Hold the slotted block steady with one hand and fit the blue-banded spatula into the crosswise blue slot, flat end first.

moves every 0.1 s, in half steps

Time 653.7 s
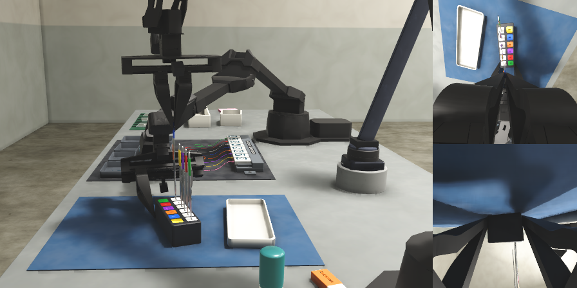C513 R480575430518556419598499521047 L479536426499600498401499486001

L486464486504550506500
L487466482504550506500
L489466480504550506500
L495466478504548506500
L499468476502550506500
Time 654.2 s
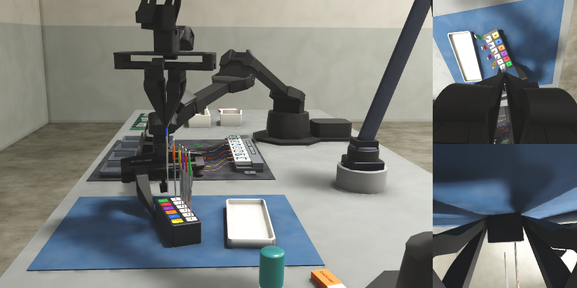C513 R480575430518556419598499521047 L477534423499600498403499526001

L503472474502550504500
L505476472502550504500
L505476472502550504500
L505478474504550506500
L505480478504550506500
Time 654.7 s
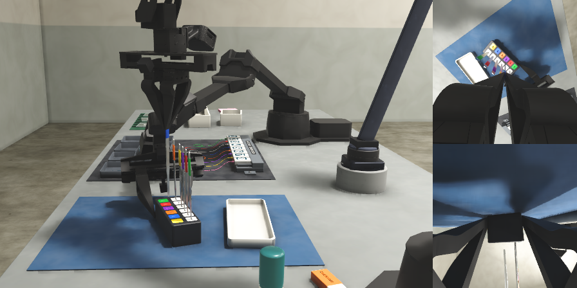C513 R480575430518556419598499521047 L478534418499600498420501560001

L505482480504550506500
L503484482502548504500
L504486484502550504500
L501486482502550504500
L501486482504550506500
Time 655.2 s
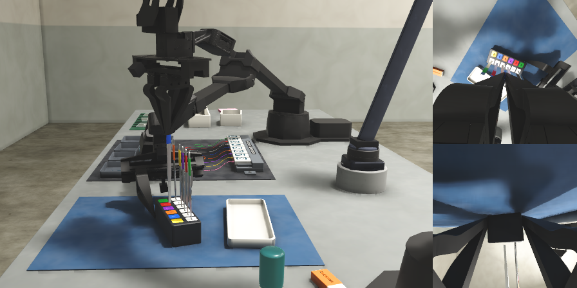C513 R480575430518556419598499521047 L479536415500600498444502583001

L501486480504548506500
L501486482504544506500
L502484486502538504500
L502482492502526504500
hold
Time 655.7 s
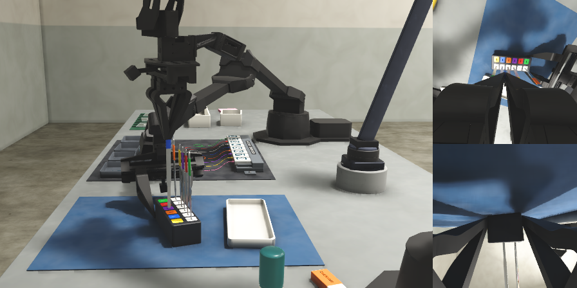C513 R480575430518556419598499521047 L480537412500600498473502596001

hold
hold
L500480496504500506500
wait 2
L500478498
hold
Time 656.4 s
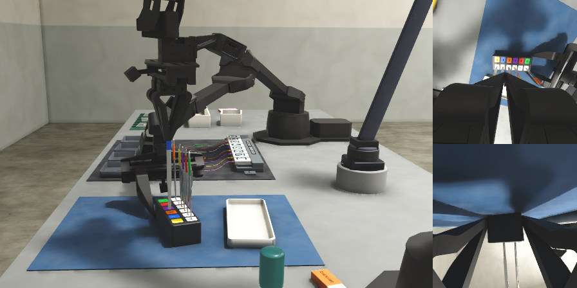C513 R480575430518556419598499521047 L480537412500600498474502596001

hold
L502476498
L504476496
L508478494504500508500
L508482494
L508484496
hold
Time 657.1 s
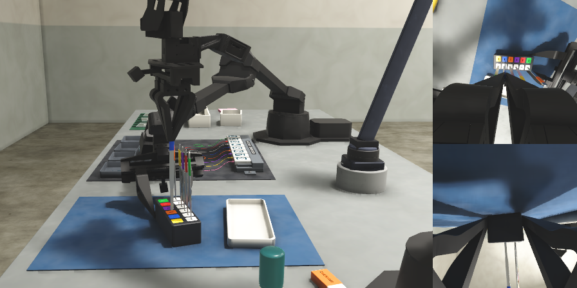C513 R480575430518556419598499521047 L481537411499600498474502596001

L502486500
L500486502
L500486502504500504500
hold
hold
L500484500502500504500
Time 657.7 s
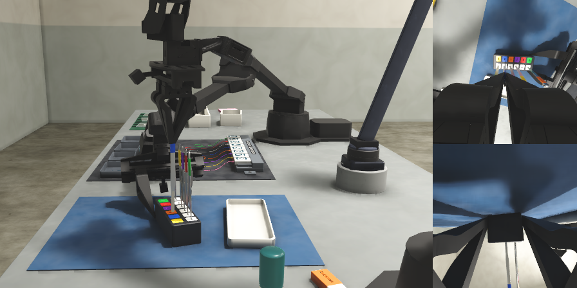C513 R480575430518556419598499521047 L481538411499600498474501596001

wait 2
L500488502
L500496502
L500504504500500502500
L498512504500500500500
L498516504
L500518502
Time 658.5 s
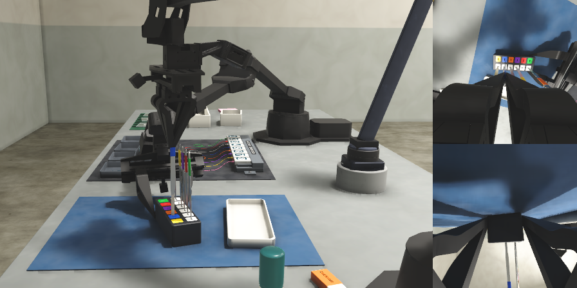C513 R480575430518556419598499521047 L481540411499600498474502596001

hold
hold
hold
hold
L498502500
L498508498
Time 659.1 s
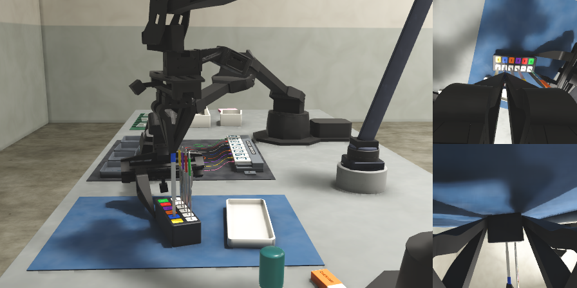C513 R480575430518556419598499521047 L481542411499600498474502596001

L496514498
L496516498
L496518498
L496516498
L496514498
